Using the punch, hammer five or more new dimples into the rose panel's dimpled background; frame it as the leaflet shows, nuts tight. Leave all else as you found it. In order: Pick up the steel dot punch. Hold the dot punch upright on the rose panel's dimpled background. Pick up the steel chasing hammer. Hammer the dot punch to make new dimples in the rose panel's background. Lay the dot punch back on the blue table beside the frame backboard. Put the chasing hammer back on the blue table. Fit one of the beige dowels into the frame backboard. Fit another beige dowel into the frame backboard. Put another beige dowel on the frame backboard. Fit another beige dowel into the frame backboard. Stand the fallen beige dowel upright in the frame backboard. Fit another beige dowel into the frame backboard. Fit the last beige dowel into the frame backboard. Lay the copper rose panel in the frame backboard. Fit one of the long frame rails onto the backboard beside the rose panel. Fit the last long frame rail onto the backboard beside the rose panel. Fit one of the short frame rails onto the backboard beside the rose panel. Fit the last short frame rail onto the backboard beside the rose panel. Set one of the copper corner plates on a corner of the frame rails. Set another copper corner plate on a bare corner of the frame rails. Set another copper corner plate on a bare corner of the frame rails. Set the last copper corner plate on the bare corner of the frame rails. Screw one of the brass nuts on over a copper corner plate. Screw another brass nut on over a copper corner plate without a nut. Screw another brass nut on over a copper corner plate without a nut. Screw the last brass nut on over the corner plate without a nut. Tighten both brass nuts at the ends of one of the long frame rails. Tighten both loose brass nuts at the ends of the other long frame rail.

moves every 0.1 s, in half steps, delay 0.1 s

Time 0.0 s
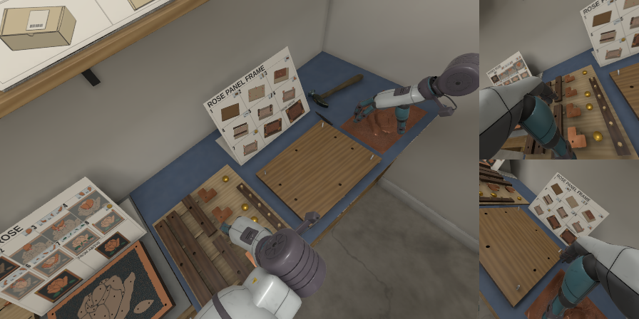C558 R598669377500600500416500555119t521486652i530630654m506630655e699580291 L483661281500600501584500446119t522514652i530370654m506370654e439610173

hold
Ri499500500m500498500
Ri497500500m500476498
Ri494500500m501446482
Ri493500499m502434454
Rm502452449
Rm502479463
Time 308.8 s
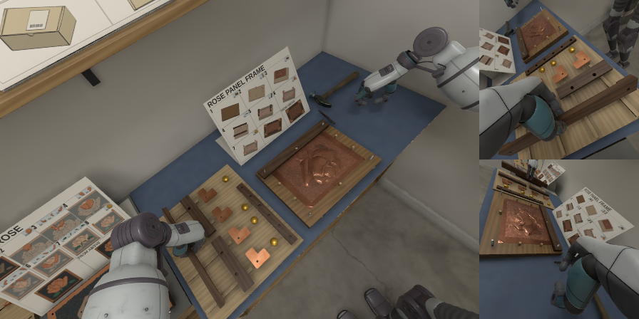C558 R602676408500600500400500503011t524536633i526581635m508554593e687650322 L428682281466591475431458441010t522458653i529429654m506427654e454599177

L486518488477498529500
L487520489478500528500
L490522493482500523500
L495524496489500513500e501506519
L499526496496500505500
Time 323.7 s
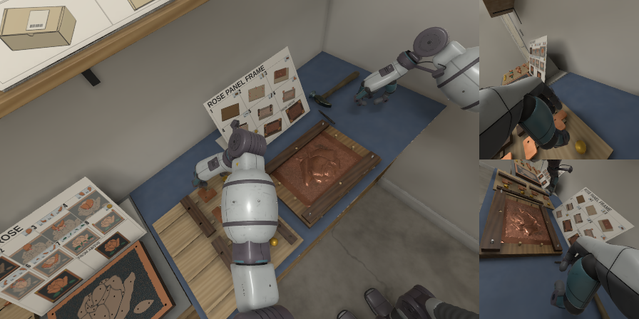C558 R602676408500600500400500503011t524536633i526581635m508554593e687650321 L441676338483598514591510540051t522478653i530406655m506406655e487644228

L437514400487462482500e485494479
L449520396483462480500e486496478
L465534414485470483500e493500480
L482546441489482488500e486494481
L495534469492492493500e484490485
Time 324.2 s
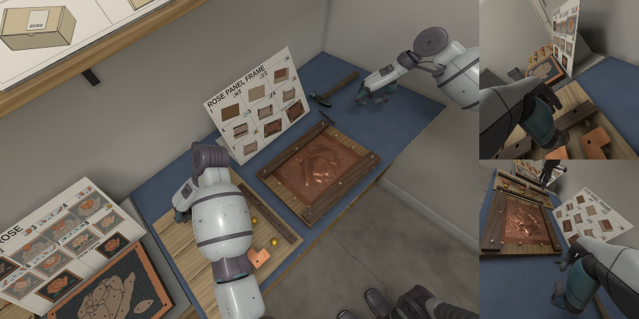C558 R602676408500600500400500503011t524536633i526581635m508554593e687650321 L430684314497600500577502564051t522478653i530406655m506406655e484642222

Le491492494
L501498502500500500500
hold
L500504500
L490514507
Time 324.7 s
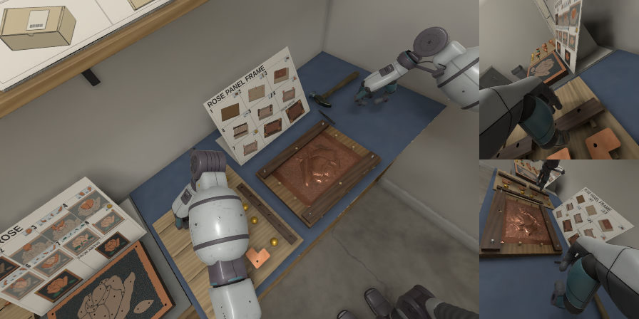C558 R602676408500600500400500503011t524536633i526581635m508554593e687650321 L429686313498600499576502565051t522478653i530406655m506406655e483642221

L482526513
L487530509
L495524504
L500520500
L500518500
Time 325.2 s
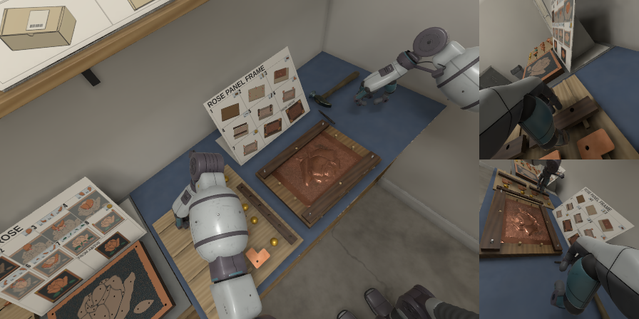C558 R602676408500600500400500503011t524536633i526581635m508554593e687650321 L427692315498600499576502565051t522478653i530406655m506406655e484642224

L500512500
L500504500
hold
Lt500496500i500504500m500504500
Lt500494500i500505500m500506500
Li500505500
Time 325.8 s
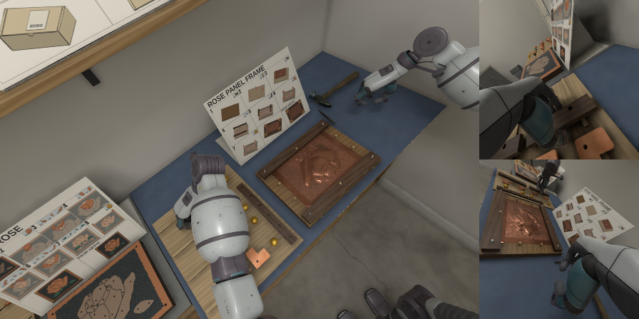C558 R602676408500600500400500503011t524536633i526581635m508554593e687650321 L427694315498600499576502565048t522476653i530408655m506408655e485643224

Lt500495500i500506500m500506500
Lt500496500i500505500m500506500
Lt500496500i500506500m500506500
Lt500497499i500502499m500501499
Lt500489497i500506498m500502498
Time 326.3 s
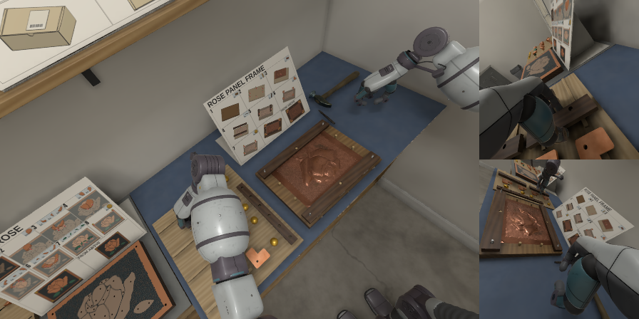C558 R602676408500600500400500503011t524536633i526581635m508554593e687650321 L427694315498600499576502565037t522472654i530415655m506415655e485643224

Lt501482495i500510497m500504497
Lt501481496i500511498m500506498
Li500512497m500507498
hold
hold
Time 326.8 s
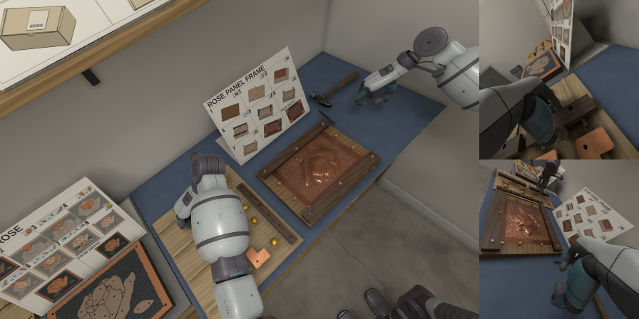C558 R602676408500600500400500503011t524536633i526581635m508554593e687650321 L427694315498600499576502565035t522470653i530415654m506415654e485643224

L500492500
L500484500
L500472500500504500500
L500464500500508500500
L501454502500518500500e477484479
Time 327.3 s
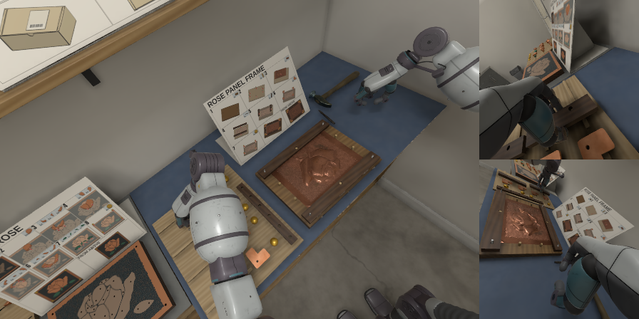C558 R602676408500600500400500503011t524536633i526581635m508554593e687650321 L427688315498600499578502563035t521470653i530416654m506415654e483642223

L506450505500528500500e472480468
L518448504500532500500
L530452503499534498500
L542466507499544498500
L551482509502556499500
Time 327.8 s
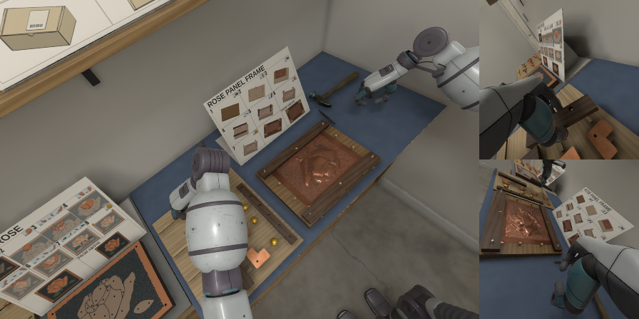C558 R602676408500600500400500503011t524536633i526581635m508554593e687650321 L433676316497600499594503535035t521470653i530416654m506415654e477638213

L557492510502560499500
L559494509500562497500e480486438
L559494509500562497500e476480441
L559494509502562499500e480480443
L559496509502562499500e483480446
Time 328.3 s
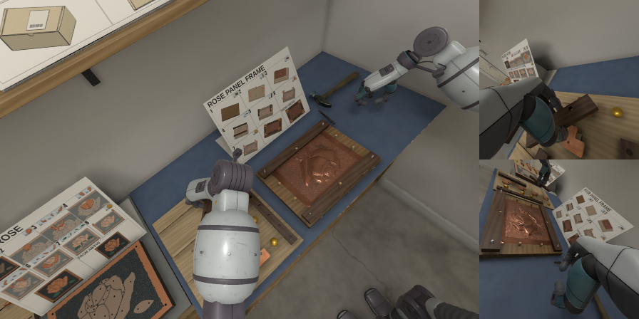C558 R602676408500600500400500503011t524536633i526581635m508554593e687650321 L449674319497600500597503477035t521470653i530416654m506415654e472634198

L560494511502562496500e482476451
L559498509502562496500e483476456
L559498509500562497500e483476460
L557498510500562497500e484474467
L558498512503562498500e483472473
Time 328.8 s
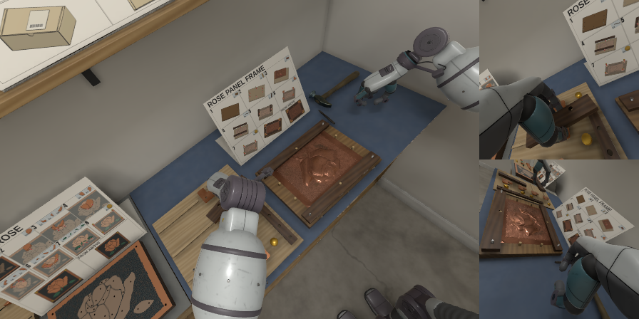C558 R602676408500600500400500503011t524536633i526581635m508554593e687650321 L465673322498600501569502427035t521470653i530416654m506415654e467628187

L557500510503562498500
L557500510500562497500
L557498513500562497500t502482496
L558502512502562496500
L557504510502562496500
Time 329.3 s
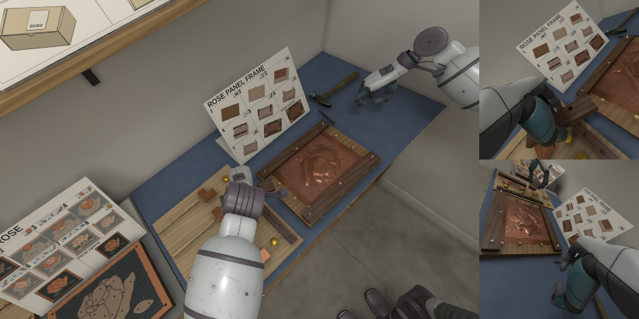C558 R602676408500600500400500503011t524536633i526581635m508554593e687650321 L482674325499600502517502401035t522470653i530416654m506415654e464622185

L555502511500562497500
L557502513500562497500
L558504512500562497500
L558506512500562497500
L557506513500562497500
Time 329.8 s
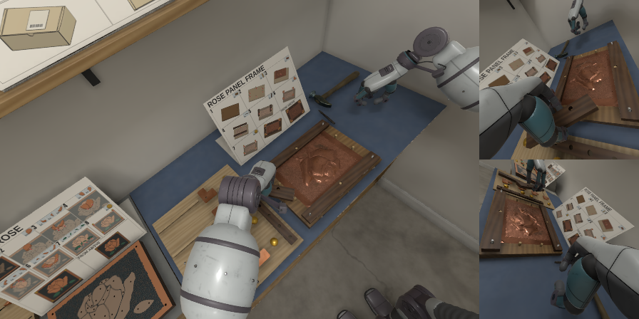C558 R602676408500600500400500503011t524536633i526581635m508554593e687650321 L497675327500600502459502409035t522470653i530416654m506415654e462619193

L557508513499562498500
L554514513499558498500
L543526511499546498500
L530540508499532498500
L515546504499516498500
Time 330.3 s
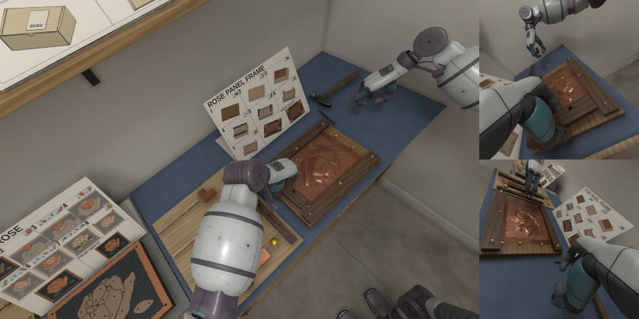C558 R602676408500600500400500503011t524536633i526581635m508554593e687650321 L510681330502600501422502437035t522470653i530416654m506415654e465623206

L507546502
L501528502
L500510500
hold
hold
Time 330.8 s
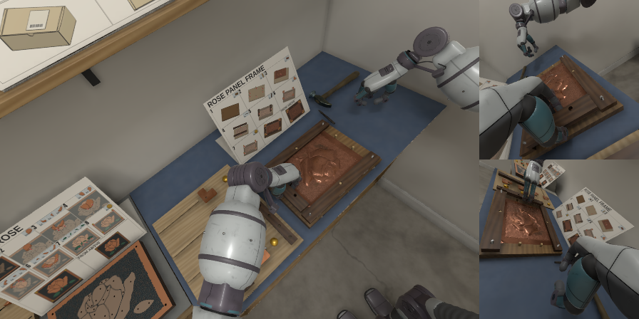C558 R602676408500600500400500503011t524536633i526581635m508554593e687650321 L511687330502600501421502438035t522470653i530416654m506415654e467626207

L502502499
L502502499
L502504499500500503500
L502504499
L502508499
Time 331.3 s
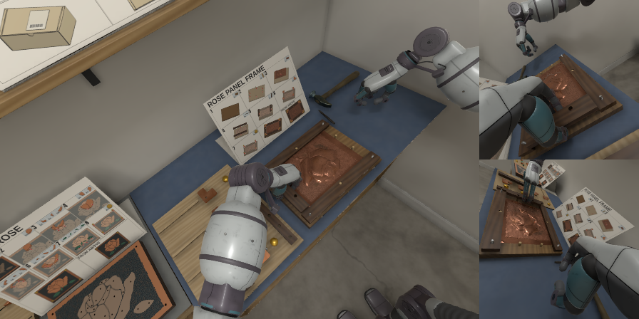C558 R602676408500600500400500503011t524536633i526581635m508554593e687650321 L511688330501600500421501438035t522470653i530416654m506415654e467626207

L500514500
L500512500e500498503
hold
hold
hold
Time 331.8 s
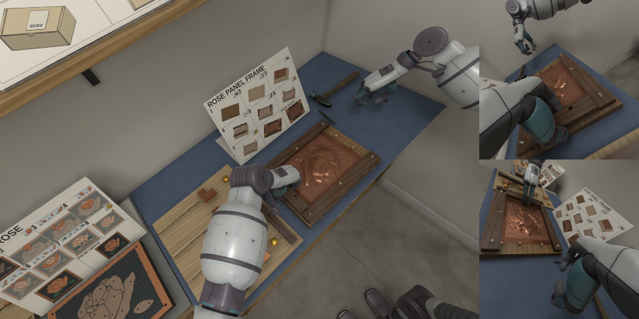C558 R602676408500600500400500503011t524536633i526581635m508554593e687650321 L511690330501600500421501438035t522470653i530416654m506415654e467626207

L500504500
L500508500499500498500t502486497i499508498m500504499
L499508498t501495499i500503499m500501499
L497504500500500500500t500501500i500499500m500499500
L498500501
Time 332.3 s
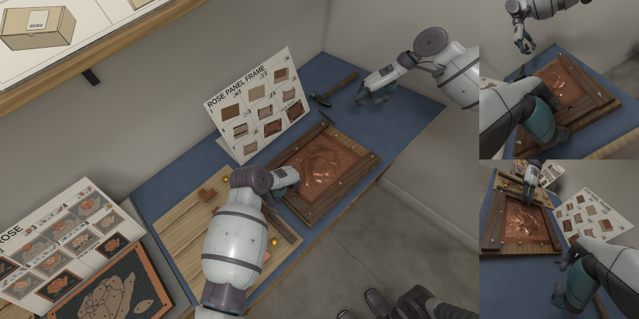C558 R602676408500600500400500503011t524536633i526581635m508554593e687650321 L511692329502600500421501439037t522471653i530414654m506414654e467627207

Lt500501500m500499500
Li500499500m500499500
Lt500502500i500497500m500497500
Lt500504500i500495500m500496500
Li500497500
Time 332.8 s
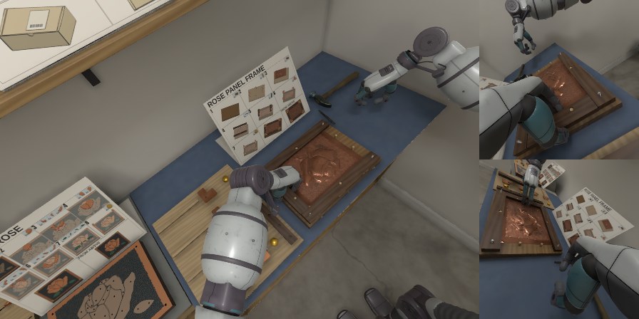C558 R602676408500600500400500503011t524536633i526581635m508554593e687650321 L511692330501600500421501438043t522474653i530411654m506411654e467627207

Lt500502500i500498500m500498500
L500496500i500499500m500499500
L500472500m500499500
L494448499i500499500m500499500
L468434494
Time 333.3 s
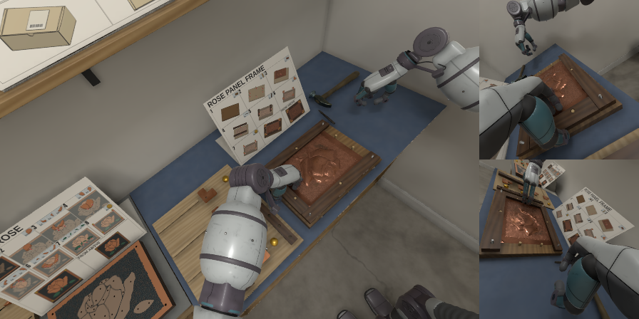C558 R602676408500600500400500503011t524536633i526581635m508554593e687650321 L511686330501600500421501438047t522476653i530409654m506408654e466624207

L439434485
L408442476
L391456466
L386470449e474458447
L393478435500502500500e476456436
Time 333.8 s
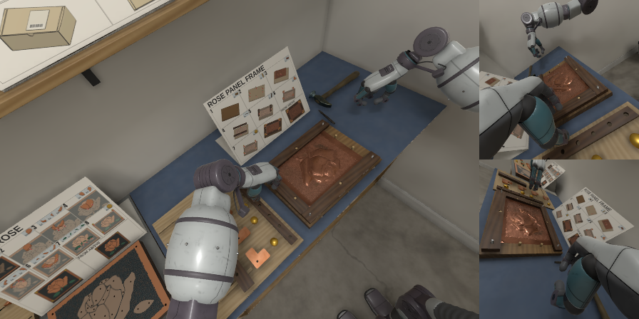C558 R602676408500600500400500503011t524536633i526581635m508554593e687650321 L487672321502600500421501439048t522476653i530408654m506408654e459614197

L402490420
L414502409500500500500
L429516396
L441524389500500500500
L453532385
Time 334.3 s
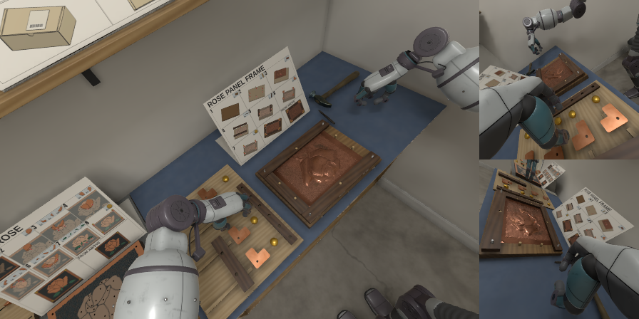C558 R602676408500600500400500503011t524536633i526581635m508554593e687650321 L465673296501600502421502439048t522476653i530408654m506408654e456604173

L463542388e502452414
L473552413
L485556442
L494538472
L497512492
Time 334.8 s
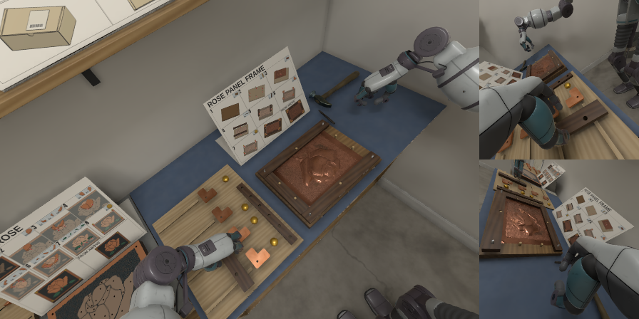C558 R602676408500600500400500503011t524536633i526581635m508554593e687650321 L459685275502600501421502439048t522476653i530408654m506408654e458598159

hold
hold
L507514490
L513528483
L509530486
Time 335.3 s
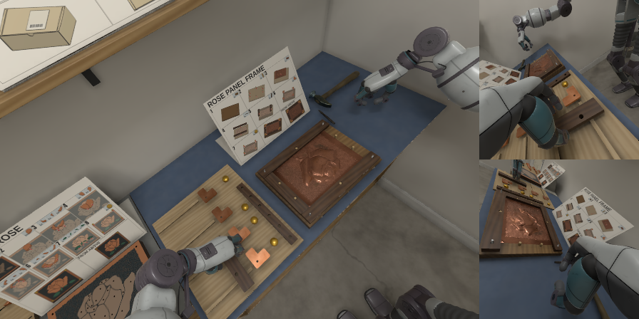C558 R602676408500600500400500503011t524536633i526581635m508554593e687650321 L460688273501600501421502439048t522476653i530408654m506408654e458598158

L504524495
L502522499
L500520500
L500512500
hold
